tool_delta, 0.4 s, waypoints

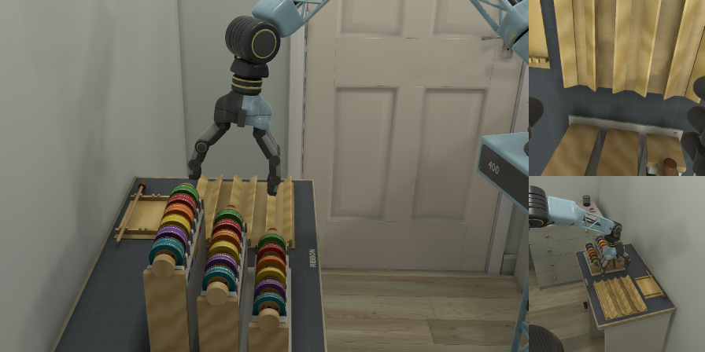R -59 585 1186, -13 98 -11, 99 13 -3, 136, tips 0 -81 176, 30 77 178, 0 78 178, -30 78 178. Base. Camera 727, 0 44 90, 100 0 0

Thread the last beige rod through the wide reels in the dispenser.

R522469511508503499473t500511499i500482500m500482500r500483500 B500500500
